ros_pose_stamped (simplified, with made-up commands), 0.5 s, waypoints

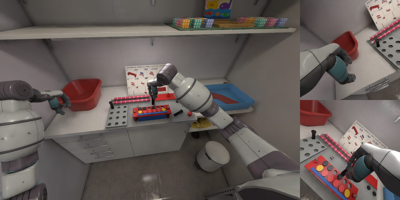R 671 -112 1085, 0 0 -100, 97 24 0, 21, tips 21 36 153, 30 80 154, 5 76 154. L 616 459 1092, -1 0 -100, -100 1 1, 43, tips 21 -26 153, 30 -89 155, 6 -90 154. Base. Head -8 42. Camera 116 -11 1551, 74 -10 -67, -14 -99 0
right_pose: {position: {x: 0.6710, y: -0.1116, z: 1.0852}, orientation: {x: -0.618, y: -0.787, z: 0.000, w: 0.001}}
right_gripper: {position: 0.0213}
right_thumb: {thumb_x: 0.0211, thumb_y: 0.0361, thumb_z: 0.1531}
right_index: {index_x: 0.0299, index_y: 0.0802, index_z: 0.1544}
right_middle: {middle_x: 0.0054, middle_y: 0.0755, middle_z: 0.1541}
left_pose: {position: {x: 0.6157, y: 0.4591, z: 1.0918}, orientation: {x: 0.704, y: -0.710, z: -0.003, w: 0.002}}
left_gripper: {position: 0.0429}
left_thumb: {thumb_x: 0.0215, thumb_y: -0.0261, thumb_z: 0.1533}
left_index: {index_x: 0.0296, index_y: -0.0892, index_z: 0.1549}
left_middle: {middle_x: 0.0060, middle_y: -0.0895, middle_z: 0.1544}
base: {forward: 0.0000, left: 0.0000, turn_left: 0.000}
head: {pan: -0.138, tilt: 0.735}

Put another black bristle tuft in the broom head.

right_pose: {position: {x: 0.6715, y: -0.1514, z: 1.0618}, orientation: {x: -0.631, y: -0.776, z: 0.006, w: 0.002}}
right_gripper: {position: 0.0064}
right_thumb: {thumb_x: 0.0222, thumb_y: 0.0501, thumb_z: 0.1497}
right_index: {index_x: 0.0295, index_y: 0.0701, index_z: 0.1523}
right_middle: {middle_x: 0.0059, middle_y: 0.0727, middle_z: 0.1534}
left_pose: {position: {x: 0.6156, y: 0.4589, z: 1.0915}, orientation: {x: 0.704, y: -0.710, z: -0.004, w: 0.001}}
left_thumb: {thumb_x: 0.0216, thumb_y: -0.0260, thumb_z: 0.1533}
left_index: {index_x: 0.0296, index_y: -0.0894, index_z: 0.1550}
left_middle: {middle_x: 0.0060, middle_y: -0.0895, middle_z: 0.1545}
base: {forward: -0.0001, left: 0.0000, turn_left: 0.000}
